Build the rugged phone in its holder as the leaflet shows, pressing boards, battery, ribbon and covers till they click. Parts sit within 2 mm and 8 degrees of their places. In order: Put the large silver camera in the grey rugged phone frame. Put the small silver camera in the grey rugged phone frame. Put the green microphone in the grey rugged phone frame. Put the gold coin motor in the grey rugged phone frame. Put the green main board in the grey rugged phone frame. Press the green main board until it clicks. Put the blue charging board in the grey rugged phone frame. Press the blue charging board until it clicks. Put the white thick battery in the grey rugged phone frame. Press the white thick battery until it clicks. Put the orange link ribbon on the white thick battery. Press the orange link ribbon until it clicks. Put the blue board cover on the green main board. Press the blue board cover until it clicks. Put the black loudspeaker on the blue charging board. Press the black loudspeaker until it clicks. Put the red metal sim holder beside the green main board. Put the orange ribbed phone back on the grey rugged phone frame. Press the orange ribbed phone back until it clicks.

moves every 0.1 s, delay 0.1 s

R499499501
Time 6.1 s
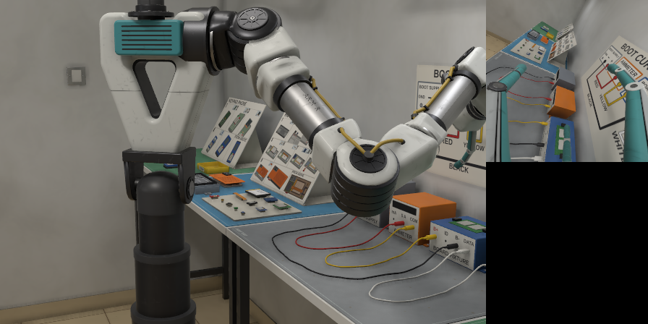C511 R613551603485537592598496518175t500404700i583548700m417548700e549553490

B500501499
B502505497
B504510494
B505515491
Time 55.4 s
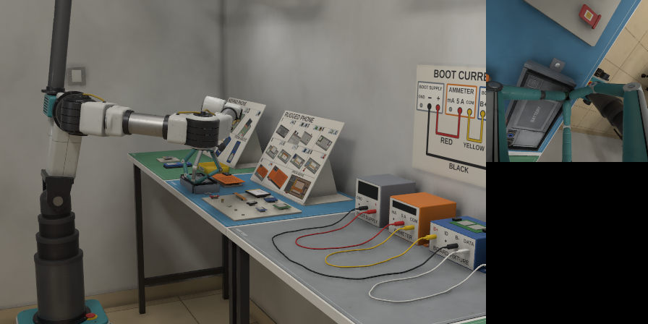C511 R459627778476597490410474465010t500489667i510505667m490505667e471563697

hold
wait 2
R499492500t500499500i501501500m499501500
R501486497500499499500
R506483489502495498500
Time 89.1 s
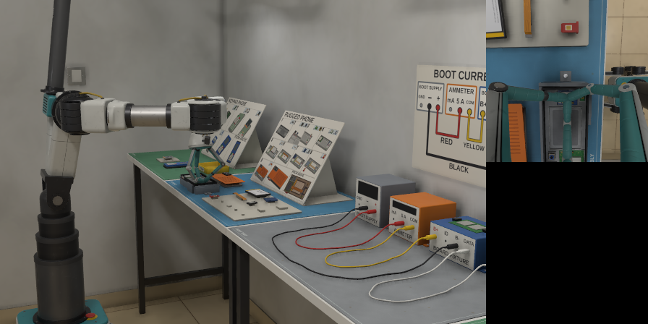C511 R468628780508598481401511512000t500496665i505503666m496503666e473553706

hold
R498505500i475486482m526484482
R498499500
R498491500
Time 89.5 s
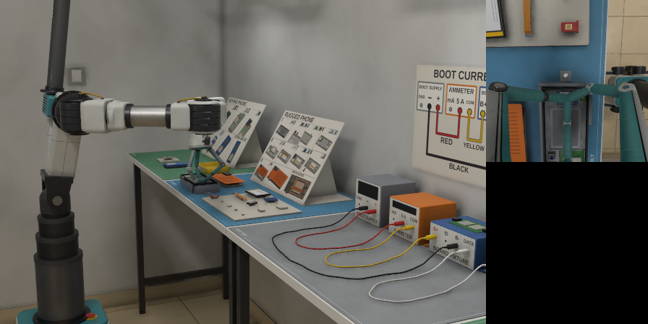C511 R468628780508598482401510512000t500497664i505502665m496503665e473554706

R498482500
R498472500
R498468500e499477499
R499471500e498472499
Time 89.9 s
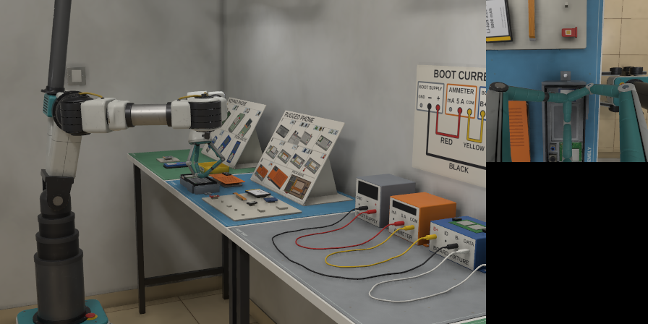C511 R468622780508598481401510511000t500497665i505502665m496503665e473551706

R499476500e498477498
R498485501e499489498
Re499496500
Rt500519487i476487483m524485483
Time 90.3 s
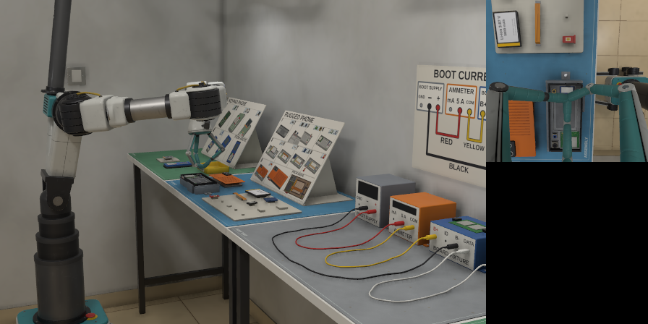C511 R468614780508598481401511511000t500497665i505502665m496503665e472543706

Rt500514491i482490488m519489488
R499499500t500510494i487494492m514492492
R500498500t500506496i490496495m511495495
R503494498500496501500t500496508i500502509m500501509
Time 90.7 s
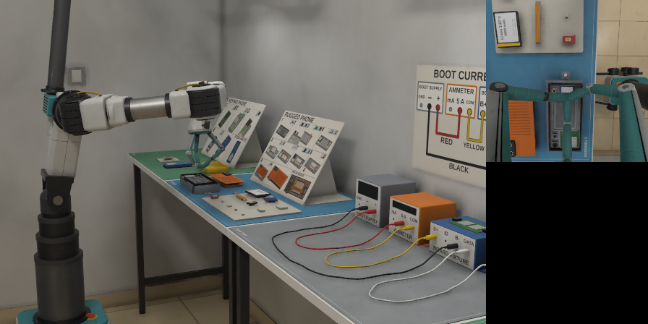C511 R468614780508598481401510511000t500496665i505502666m497503666e472543706

R506489496500491503500t500467527i525516527m481512523
R515489492500481506500t500451530i545528531m459524530
R525492487500472508500t500452521i541524521m455526523
R536496481501461511500i524514507
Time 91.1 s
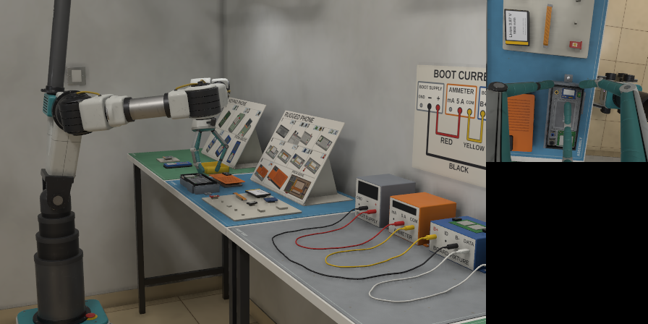C511 R472611778506598482400505496073t500455695i538524697m468520695e472542703

R544498477502453513500t500491502i507503501m488506502
R548499475504447514500t500499501
R550499474505445514500
R549502474506445513500m500499500
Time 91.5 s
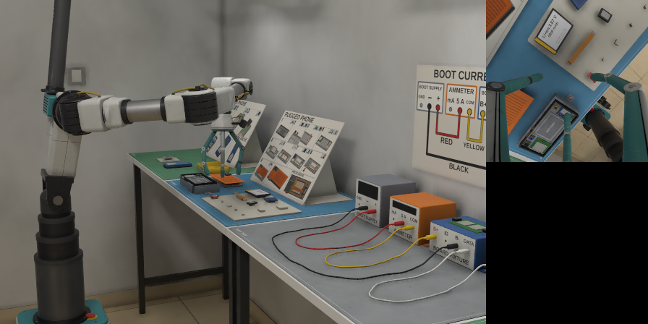C511 R488611770498599487420491441108t500439699i552530700m448531700e470545694

R548505475507446512500
R542514478507452510500t500501500
R535522481507460507500
R524523487505471505500
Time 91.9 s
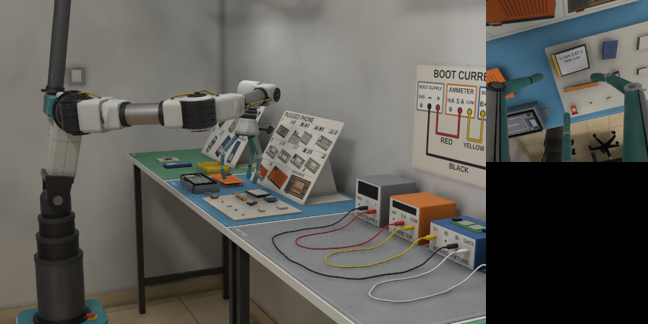C511 R504615761489599492472489405108t500440699i552530700m448530700e469548689

R515519492504481503500
R507510497502490501500
R502504499
hold
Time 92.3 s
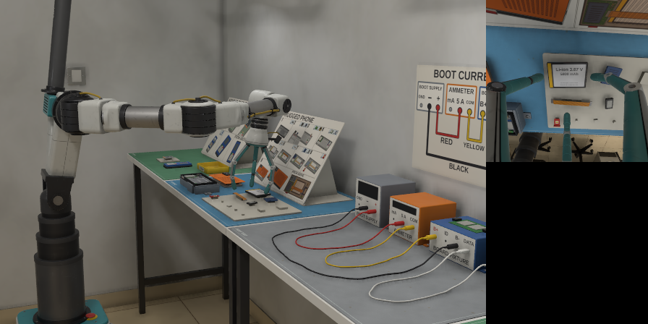C511 R510621759487599494495493400108t500440699i552530700m448530700e469552689

hold
hold
R498503500
R497506500
R497508500
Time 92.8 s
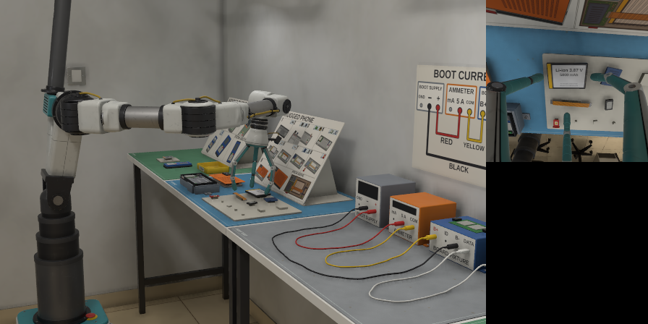C511 R510622758487599494495493400108t500440699i552530700m448530700e469553688

R498506500
hold
hold
R499499501
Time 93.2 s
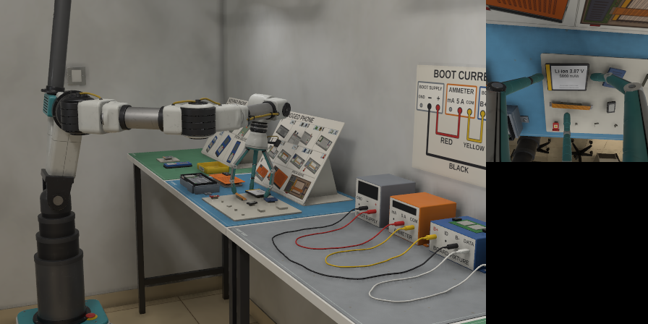C511 R509624758487599494495493400108t500440699i552530700m448530700e469554688

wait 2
Rt500506500i496497499m504498499
Rt500512500i491495499m509495499
Rt500512500i490494500m510494500
Rt500505500i490494500m511494500
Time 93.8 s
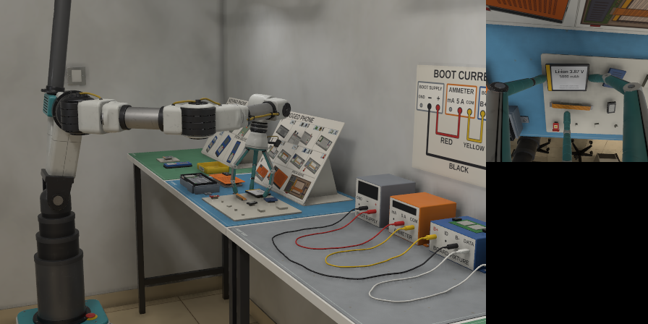C511 R509624758487599494495493400094t500448699i547528699m454527699e469554688

Ri495495500m503498500
Rt500506499i492492499m505497499
R498497500
R498495500t500510499i491491499m505497499
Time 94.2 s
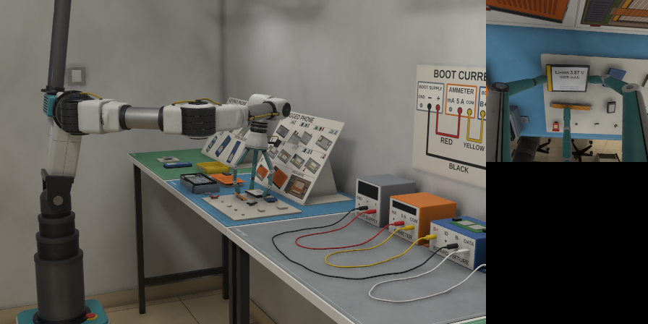C511 R509624758487599494495493400086t500449699i544528699m461522699e469554688

R499490500i491490499m503498500
R499486501
R499484501
R498484501
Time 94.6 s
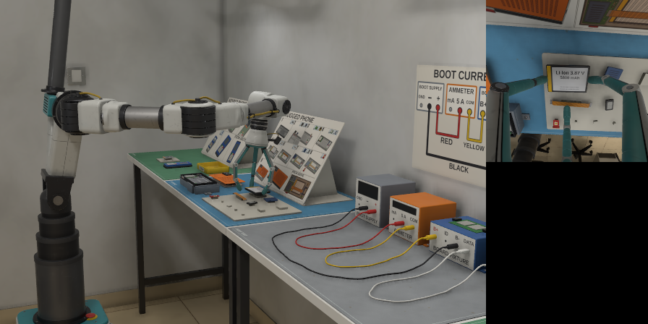C511 R509621758487599494495493400083t500450699i544528699m465520698e469553688

R499488501i492488499
hold
hold
R498498500
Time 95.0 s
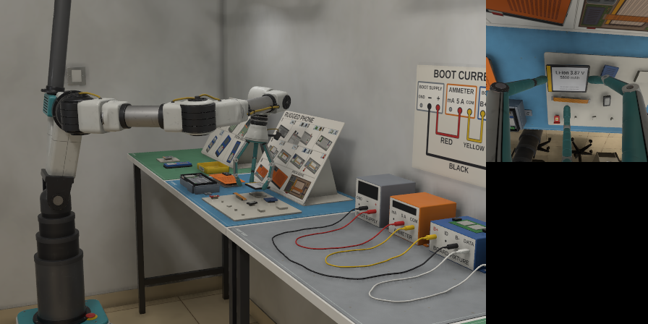C511 R510618759487599494495493400083t500450699i544528699m465520698e469551689

hold
hold
R495492503
R490487507e501493502
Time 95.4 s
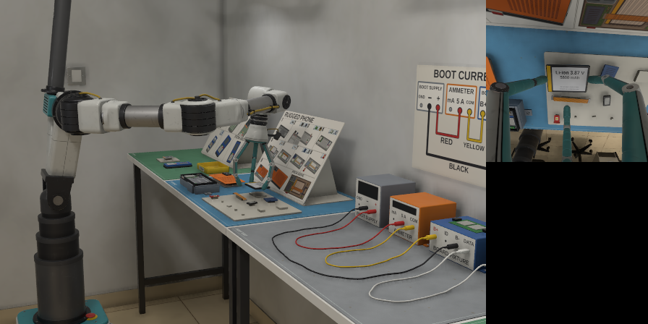C511 R509618758487599494495493400083t500450699i544528699m465520698e469551688

R480485514500500499500
R470488520i493488499
R458492527500501500500
R450495533500502500500
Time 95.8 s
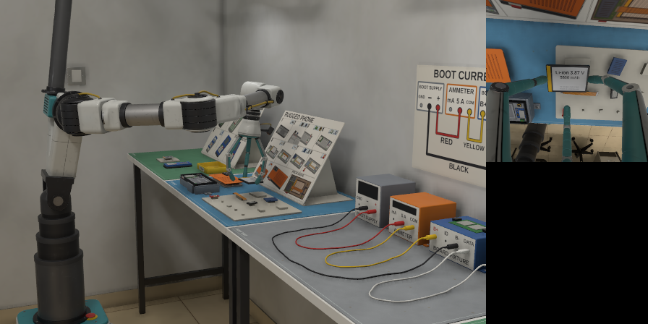C511 R502614764488599494494493400083t500450699i545528699m465520698e469549689

R443498537
R441499538500502500500
R439498539500502500500
R440498539e505499526
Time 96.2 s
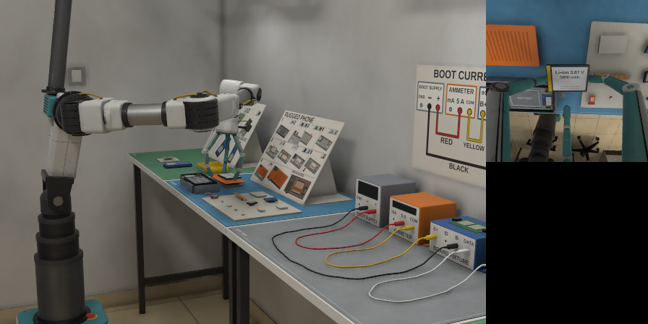C511 R482613777489599494492493401083t500450699i546527699m465520698e471549694

R444499536500501500500
R450500532500501500500
R460503525
R470506519501501500500
